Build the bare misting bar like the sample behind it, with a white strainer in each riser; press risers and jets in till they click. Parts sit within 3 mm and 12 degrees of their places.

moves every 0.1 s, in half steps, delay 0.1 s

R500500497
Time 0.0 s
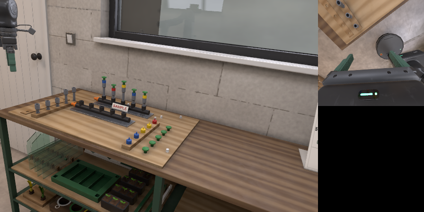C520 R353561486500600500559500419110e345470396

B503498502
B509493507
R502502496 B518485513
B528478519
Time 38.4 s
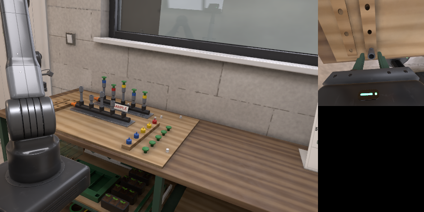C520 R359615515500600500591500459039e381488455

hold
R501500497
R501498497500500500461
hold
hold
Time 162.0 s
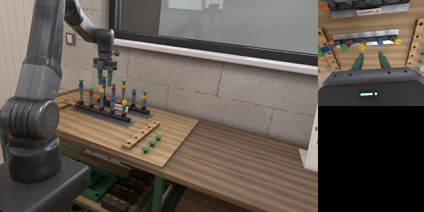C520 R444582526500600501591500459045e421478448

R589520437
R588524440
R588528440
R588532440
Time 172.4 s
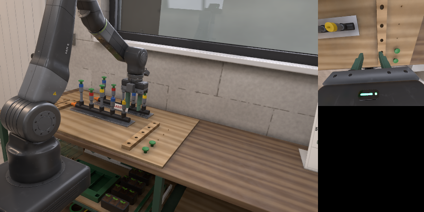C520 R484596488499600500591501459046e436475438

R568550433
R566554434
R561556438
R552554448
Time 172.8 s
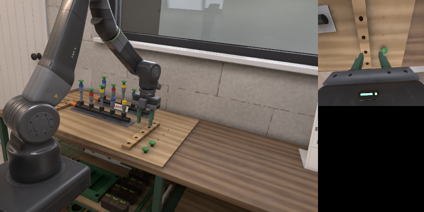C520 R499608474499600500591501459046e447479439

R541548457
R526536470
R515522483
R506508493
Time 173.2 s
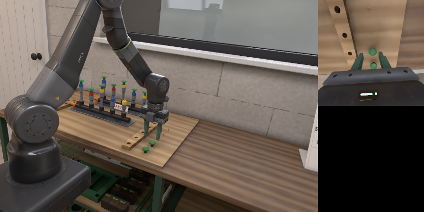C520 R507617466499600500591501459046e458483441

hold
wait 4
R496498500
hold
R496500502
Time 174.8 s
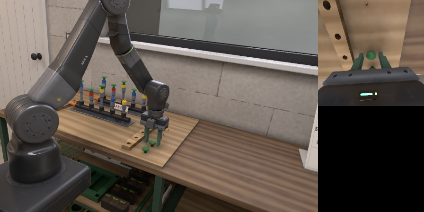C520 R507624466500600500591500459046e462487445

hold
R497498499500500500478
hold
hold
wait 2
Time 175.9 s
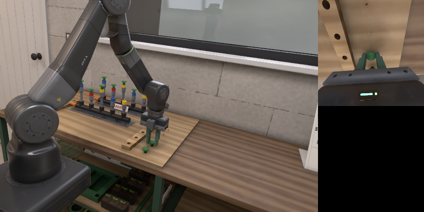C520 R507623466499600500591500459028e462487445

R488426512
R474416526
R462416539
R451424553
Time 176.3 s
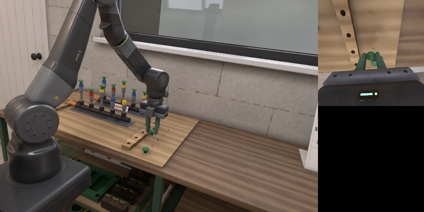C520 R505609469500600500591500459028e453480439

R443434561
R439444567
R436452570
R434460571
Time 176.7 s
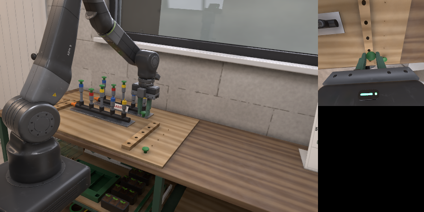C520 R493595481500600500591500459028e441476436

R433464573
R431470574
R429476575
R430482577
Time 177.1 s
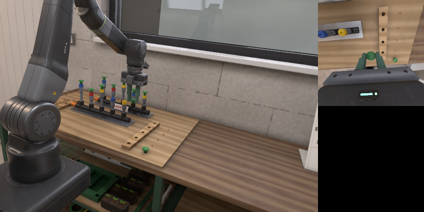C520 R479587497500600500591500459028e433475437

R430486577
R428490577502500499500
R429494575
R439500567
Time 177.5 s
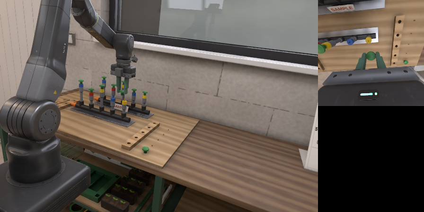C520 R464584514500600500591500459028e428476444

R451502555
R465504536
R479502522
R490502508
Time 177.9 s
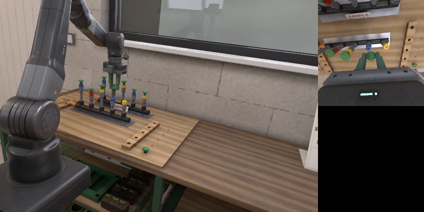C520 R453585526500600500591500459028e425479451

hold
hold
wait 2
R501498497
R503498497
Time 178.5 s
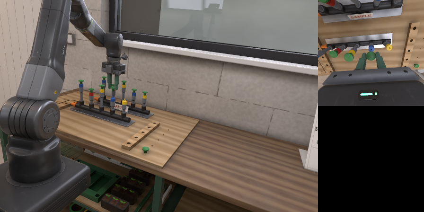C520 R452585527500600500591500459028e424480452

hold
hold
hold
R498516496
R498532496
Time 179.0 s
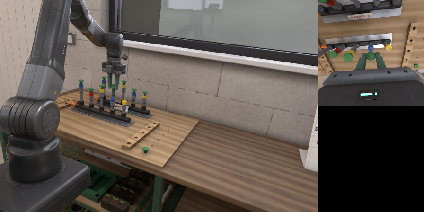C520 R452585527500600500591500459028e424480452

R499532498
R501524497
R500522496
R499520498
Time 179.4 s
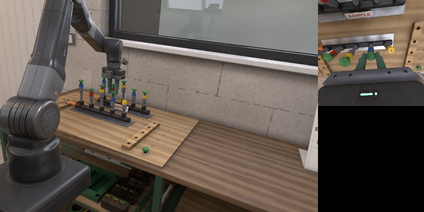C520 R452592527500600500591500459028e425481455

R499512498
hold
hold
hold
R499500498500500500510
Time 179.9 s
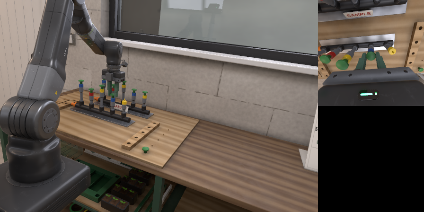C520 R452594527500600500591500459028e425482456

hold
hold
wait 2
R501498497
R501490497
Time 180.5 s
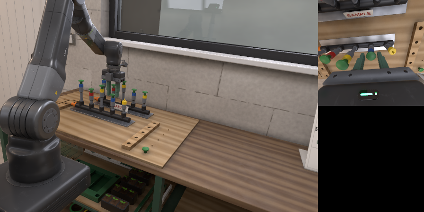C520 R452595527500600500591500459038e425482456

R501476497
R506466489500500500507
R515464474
R531474450
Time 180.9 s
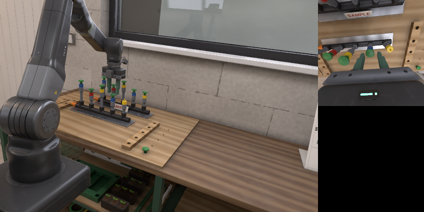C520 R453590526500600500591500459039e425481454

R546492427
R555506412
R558516409
R556524410
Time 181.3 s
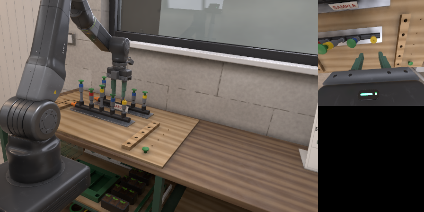C520 R463589510500600500591500459045e428477444

R554528411
R555530412
R555532412
R554534415
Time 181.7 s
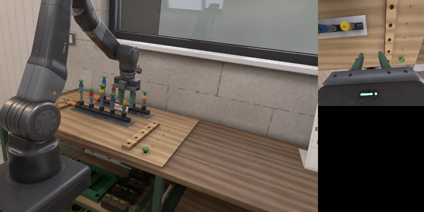C520 R475595492500600500591500459045e432475438

R554536415
R552540416
R552542416
R552544418
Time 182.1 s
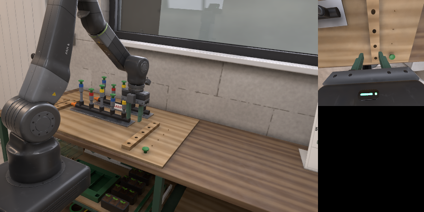C520 R487603474500600500591500459045e439475435

R551546418
R545546425
R539542436
R528534454
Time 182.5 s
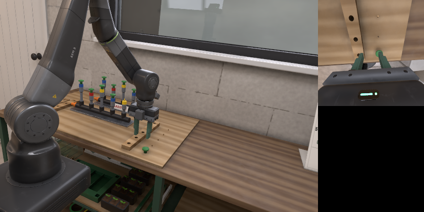C520 R497613457500600500591500459045e449478434

R518522471
R508512484
hold
R499500498
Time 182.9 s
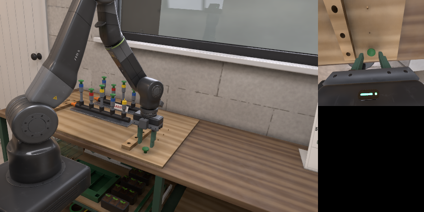C520 R501618451500600500591500459045e456480435

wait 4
R496500502
hold
hold
hold
R499516498
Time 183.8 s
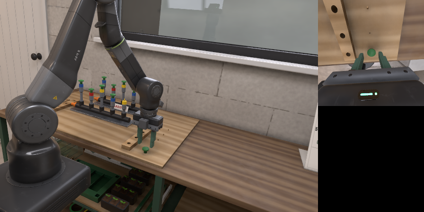C520 R501618452500600500591500459045e456480435

R499532498
R499532498
R499520498
R497510499
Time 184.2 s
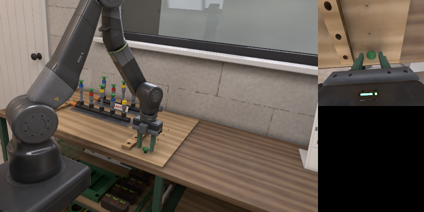C520 R501624452500600500591500459045e459483438

R497502499
hold
R500498500500500500479
hold
hold
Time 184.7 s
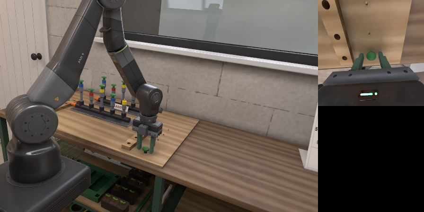C520 R501624452500600500591500459045e460484439

hold
hold
hold
R497496499
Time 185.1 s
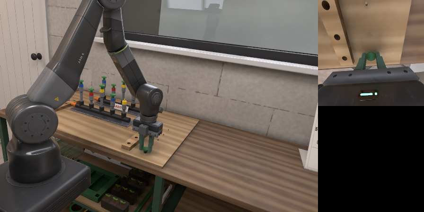C520 R501624452500600500591500459028e460484439

R497486499
R497470499
R496444506
R491422515
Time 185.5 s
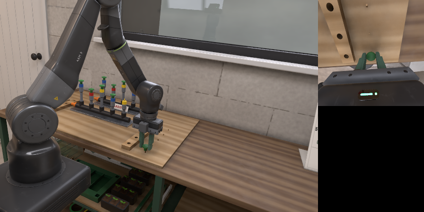C520 R501620452500600500591500459028e458482437

R481412534
R473412550
R465420567
R461430579
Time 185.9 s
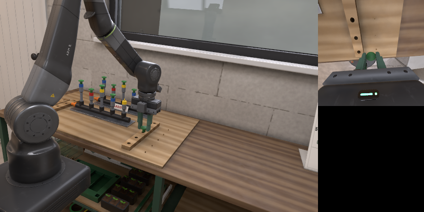C520 R497602460501600500591499459028e445475430

R458442587
R457452589
R454460593
R453466595
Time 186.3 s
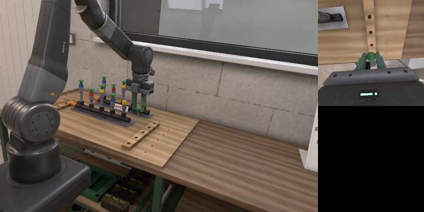C520 R488590479500600500591499459028e436473429

R453474595
R454478597
R452484598
R452490598
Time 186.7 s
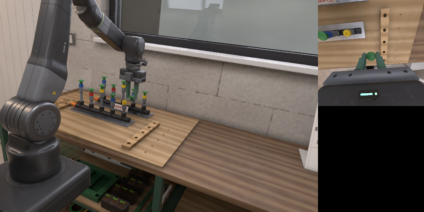C520 R478585500500600499591499459028e433474436

R456498587
R463504574
R475504549
R485504528
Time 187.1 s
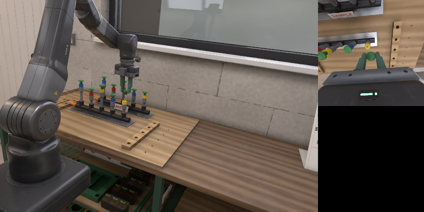C520 R469585517500600499591500459028e431478447

R494502511
hold
hold
hold
hold
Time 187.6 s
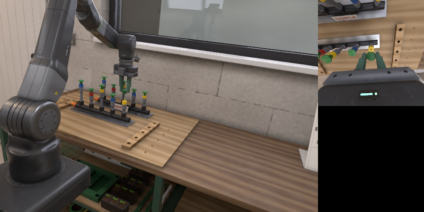C520 R468585520500600500591500459028e431479450

hold
R500498496
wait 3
R500516500
R500532500
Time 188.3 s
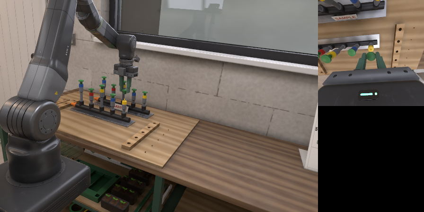C520 R468585520500600500591500459028e431479449

R499534498
R499524498
R499520498
R499520498
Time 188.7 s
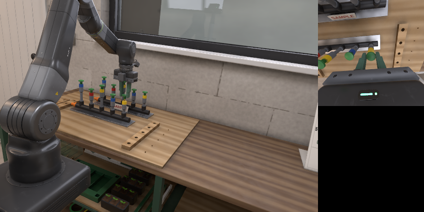C520 R468592520500600500591500459028e432481452

R501514497
R501504497
hold
hold
R501500497500500500510
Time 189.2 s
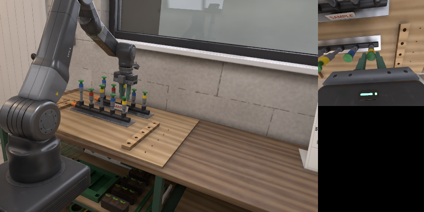C520 R468594520500600500591500459028e432482454

hold
hold
hold
hold
hold
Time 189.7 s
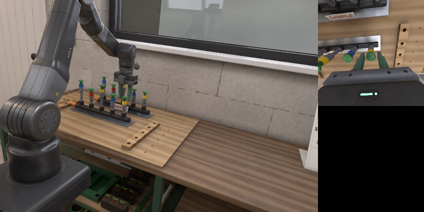C520 R468595520500600500591500459038e432482454

R499490498
R499474498
R499454498
R498434496
R497416493500500500540
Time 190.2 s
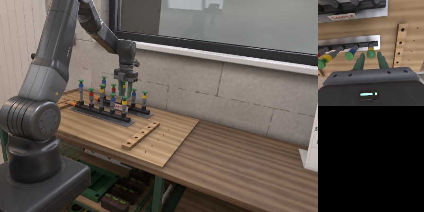C520 R468590520500600500591500459038e431480451

R495404489500500500540
R494400485500500500540
R492402482500500500540
R491412478500500500540
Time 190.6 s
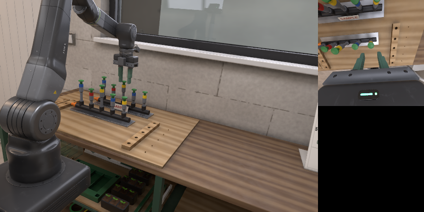C520 R467570518500600500591500459041e428476442

R487426475500500500540
R487446475500500500533
R492468480
R495486487
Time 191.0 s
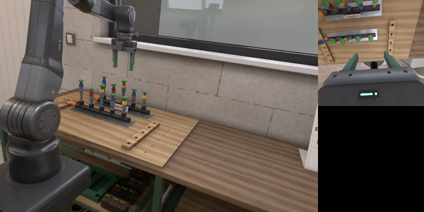C520 R465555513500600501591500459079e426472433

R498494494
hold
R499500498
hold
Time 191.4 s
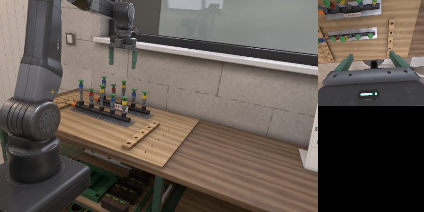C520 R465553512500600500591500459110e425472431

hold
hold
hold
hold
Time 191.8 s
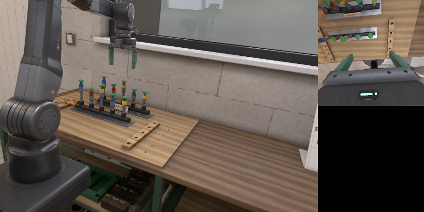C520 R465553512500600500591500459110e425472431

hold
hold
hold
hold
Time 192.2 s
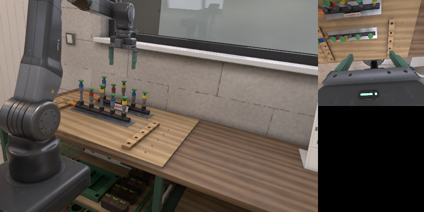C520 R465553512500600500591500459110e425472431

done
